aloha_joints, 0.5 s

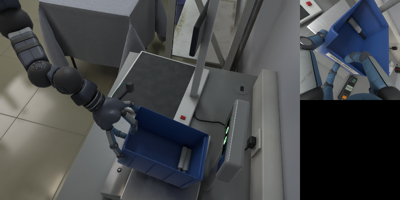R joints 40 15 74 -39 -47 89, 479 -196 974, 66 1 -75, 1 -100 0, 145, tips 0 -71 146, -7 0 135, -1 90 143, -52 0 147. Torso joints 596. Base. Camera 625 -530 1610, -17 58 -79, 96 28 0
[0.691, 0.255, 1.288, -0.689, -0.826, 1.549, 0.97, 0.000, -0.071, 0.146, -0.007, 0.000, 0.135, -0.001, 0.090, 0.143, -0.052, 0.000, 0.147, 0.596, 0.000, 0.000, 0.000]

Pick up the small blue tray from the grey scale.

[0.694, 0.242, 1.248, -0.658, -0.734, 1.504, 0.87, 0.000, -0.063, 0.147, -0.017, 0.000, 0.125, 0.000, 0.076, 0.148, -0.043, 0.001, 0.147, 0.596, 0.000, 0.000, 0.000]
